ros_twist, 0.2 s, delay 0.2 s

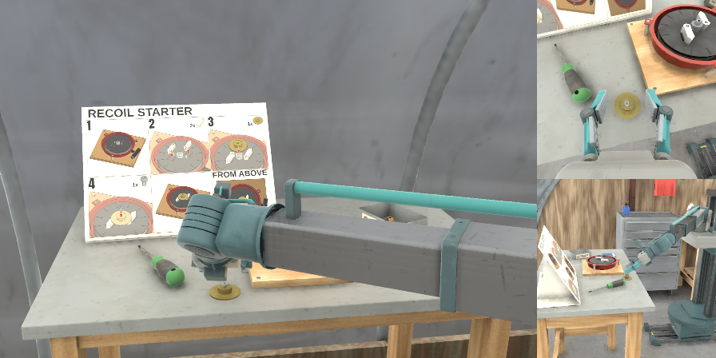R 734 646 916, 77 -15 -62, -19 -98 0, 60. Camera -147 705 1341, 95 -14 -29, -15 -99 1

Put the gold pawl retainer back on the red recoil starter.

twist: {linear: {x: -0.001, y: 0.000, z: -0.041}, angular: {x: 0.00, y: 0.00, z: 0.00}}
gripper: {position: 0.042}
